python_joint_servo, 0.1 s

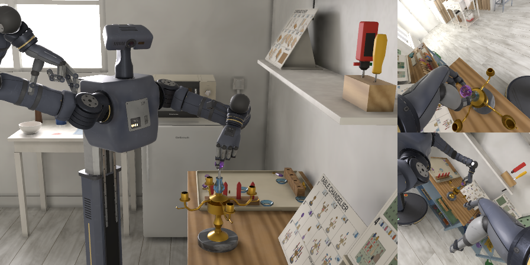R joints 51 124 -17 92 154 -107 -53, 220 -460 607, 0 0 -100, 50 87 0, 96, tips 15 -12 123, 24 106 124, 6 107 125, -10 40 66, -21 39 60. L joints 70 25 -57 97 85 -85 -2, 491 12 314, -21 3 -98, -34 94 10, 17, tips 15 -24 124, 15 -67 125, 6 -45 63, -10 -43 56, -22 -42 51. Torso joints 744. Base. Camera 1294 -1252 829, -56 79 -26, 81 58 1
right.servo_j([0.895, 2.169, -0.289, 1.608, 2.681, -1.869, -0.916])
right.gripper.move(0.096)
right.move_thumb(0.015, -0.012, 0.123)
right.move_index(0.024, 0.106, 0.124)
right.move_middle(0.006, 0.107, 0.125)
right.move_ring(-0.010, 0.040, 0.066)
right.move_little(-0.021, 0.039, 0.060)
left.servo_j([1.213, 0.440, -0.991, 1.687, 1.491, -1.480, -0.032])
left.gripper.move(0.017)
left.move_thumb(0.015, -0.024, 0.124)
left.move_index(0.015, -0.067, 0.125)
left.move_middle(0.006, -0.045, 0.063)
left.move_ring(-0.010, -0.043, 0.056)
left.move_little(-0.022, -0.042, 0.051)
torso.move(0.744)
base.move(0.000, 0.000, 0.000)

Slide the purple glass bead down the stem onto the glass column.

right.move_ring(-0.010, 0.040, 0.065)
right.move_little(-0.021, 0.039, 0.059)
left.servo_j([1.208, 0.441, -0.993, 1.687, 1.487, -1.476, -0.034])
left.gripper.move(0.002)
left.move_thumb(0.017, -0.041, 0.120)
left.move_index(0.017, -0.050, 0.120)
left.move_ring(-0.011, -0.044, 0.055)
left.move_little(-0.021, -0.042, 0.051)
base.move(0.000, 0.000, -0.001)
